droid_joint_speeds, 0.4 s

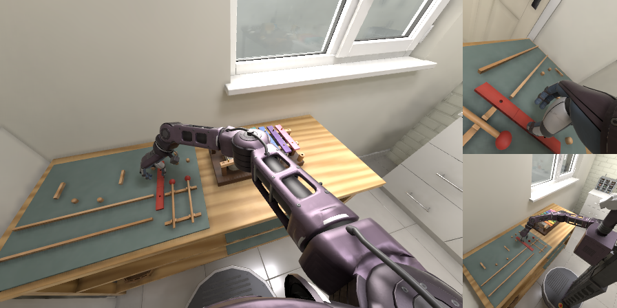R joints 80 -2 -93 53 114 -51 -50, 521 182 67, -1 6 -100, -6 100 6, 33, tips 12 17 105, 20 62 105, 5 62 105, -8 34 55, -18 33 50. Torso joints 608. Base. Head -13 47. Camera 129 -18 548, 66 -15 -73, -22 -97 0

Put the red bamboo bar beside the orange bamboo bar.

[-0.02, -0.03, 0.00, -0.04, -0.01, 0.00, -0.02, 0.60, 0.000, 0.000, 0.000, 0.000, 0.000, 0.000, 0.000, 0.000, 0.000, 0.000, 0.000, 0.000, 0.000, 0.000, 0.000, 0.000, 0.000, 0.000, 0.000, 0.00, 0.00]
